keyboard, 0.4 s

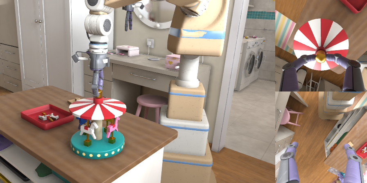R -50 84 1526, 0 100 0, -14 0 -99, 126, tips 0 -74 146, 0 74 147. L -123 275 818, 0 100 0, 3 0 100, 21, tips 0 18 129, 0 -19 130. Base. Camera 1177, 2 30 95, 100 -5 0

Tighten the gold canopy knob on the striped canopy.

L> r3 s1 q24 z13 thumb 0 13 1 index 0 -14 2
